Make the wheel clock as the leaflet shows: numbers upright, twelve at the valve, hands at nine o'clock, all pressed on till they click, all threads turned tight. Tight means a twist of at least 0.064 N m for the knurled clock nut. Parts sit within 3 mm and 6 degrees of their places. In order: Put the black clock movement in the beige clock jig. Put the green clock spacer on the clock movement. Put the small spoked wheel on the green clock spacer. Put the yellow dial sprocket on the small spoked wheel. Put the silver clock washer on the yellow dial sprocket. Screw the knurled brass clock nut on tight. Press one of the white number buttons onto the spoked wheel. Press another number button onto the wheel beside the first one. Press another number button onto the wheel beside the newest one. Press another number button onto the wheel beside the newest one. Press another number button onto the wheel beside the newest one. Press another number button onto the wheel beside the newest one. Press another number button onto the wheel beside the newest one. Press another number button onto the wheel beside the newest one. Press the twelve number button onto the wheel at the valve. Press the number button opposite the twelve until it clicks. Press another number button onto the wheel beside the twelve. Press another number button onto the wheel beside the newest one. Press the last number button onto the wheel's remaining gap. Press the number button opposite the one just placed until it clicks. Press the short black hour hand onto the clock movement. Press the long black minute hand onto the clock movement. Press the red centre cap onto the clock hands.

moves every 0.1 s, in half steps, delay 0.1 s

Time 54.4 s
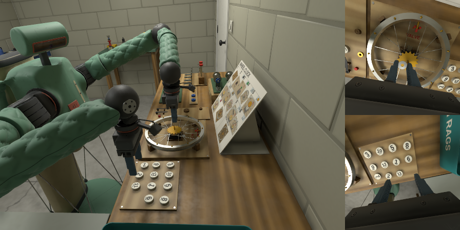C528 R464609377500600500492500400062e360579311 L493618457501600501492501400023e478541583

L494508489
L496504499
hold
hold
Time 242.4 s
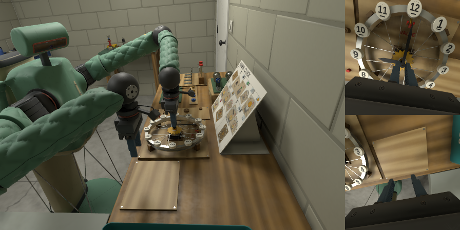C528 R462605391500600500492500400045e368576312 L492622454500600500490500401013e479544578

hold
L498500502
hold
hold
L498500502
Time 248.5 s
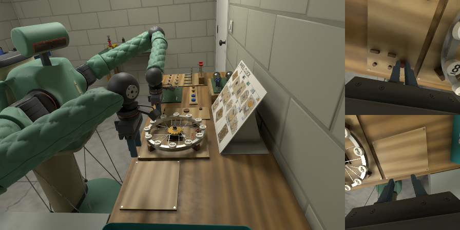C528 R462605391500600500492500400045e367576312 L471634505500600500493501400013e466549627

L514418465e504462465
L526432439e520468438
L538458412e537482410
L545480397e544494393
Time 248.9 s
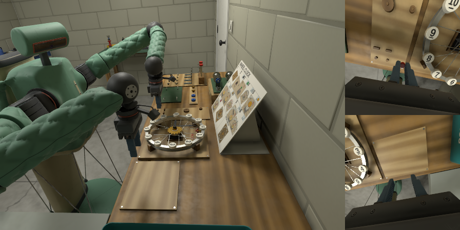C528 R462605391500600500492500400045e367576312 L474619498500600500493500400013e466541621

L548496390e545502385
L546498393e541510387
L543496395e536512390
L541496399e530514393
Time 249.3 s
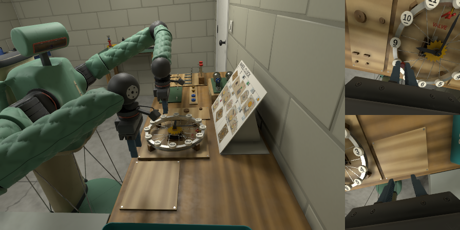C528 R463605391500600500492500400045e368576312 L484617476499600501493501400013e474539599

L536500415e524516406
L528502436e518516428
L518506460
L509508480
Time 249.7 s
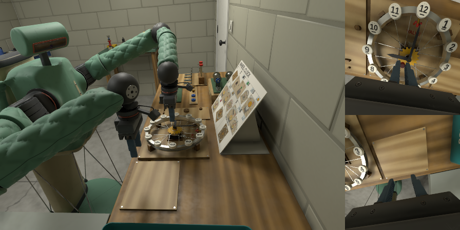C528 R462605391500600500492500400045e368576312 L491617457500600501493501400013e478540581

L501506496
L500504500
hold
hold
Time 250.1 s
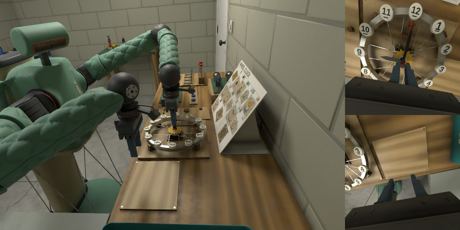C528 R462605391500600500492500400045e368576312 L492619454500600500493500400013e479542578

hold
hold
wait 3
L498500502
L496504503
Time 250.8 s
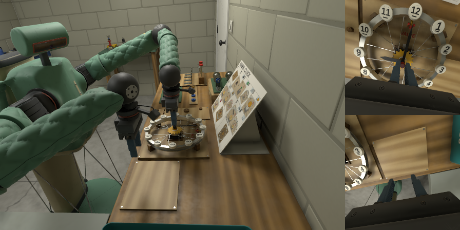C528 R462605391500600500492500400045e368576312 L493619454500600501493501400013e479542578

L496506503
L498504502
L498502502
hold
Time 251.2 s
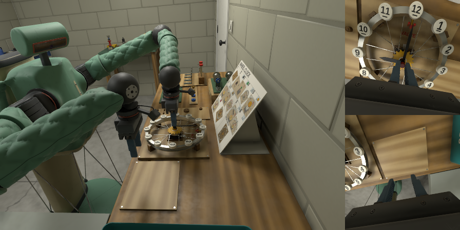C528 R462605391500600500492500400045e368576312 L492621454500600501493501400013e479543578

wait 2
L498502502
L498508502
L498514502
L498518502
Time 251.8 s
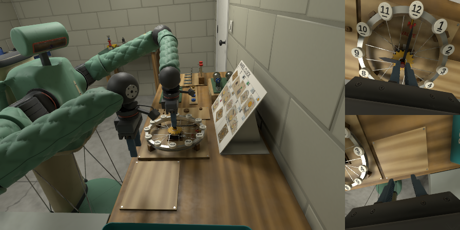C528 R462605391500600500492500400045e368576312 L492621454500600500493500400013e479543578

L498520502
L498518502
L498508502
L499498504
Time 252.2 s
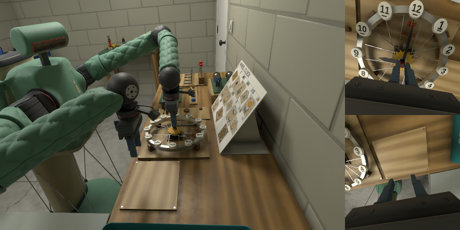C528 R462605391500600500492500400045e368576312 L492622454500600500493500400013e479543578

L499496504
hold
hold
L496496503500502500517
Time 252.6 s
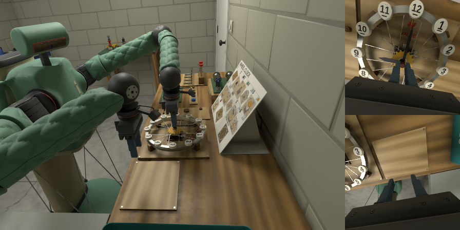C528 R462605391500600500492500400045e368576312 L493621454500600500493500400013e479544578

hold
hold
hold
L498490502
